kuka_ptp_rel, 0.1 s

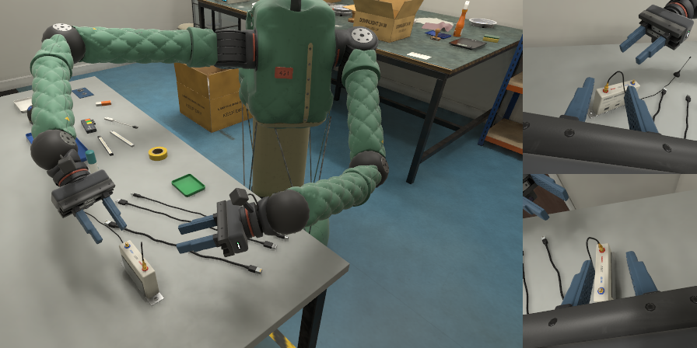R joints 117 69 -125 91 -42 34 -49, 895 -504 150, 60 56 -57, 69 -72 0, 43. L joints 63 -5 -43 61 -87 57 -51, 937 -347 161, 3 -97 -25, -100 -3 0, 41. Torso joints 526. Camera 1477 -252 689, -82 8 -57, 8 100 2

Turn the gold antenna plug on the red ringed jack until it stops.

R: PTP_REL {A1 0.41, A2 0.48, A3 0.20, A4 -0.08, A5 -0.23, A6 0.81, A7 0.11}
R: GRIP(45.2)
L: PTP_REL {A1 0.69, A2 0.95, A3 -0.92, A4 1.25, A5 -1.45, A6 0.07, A7 2.75}
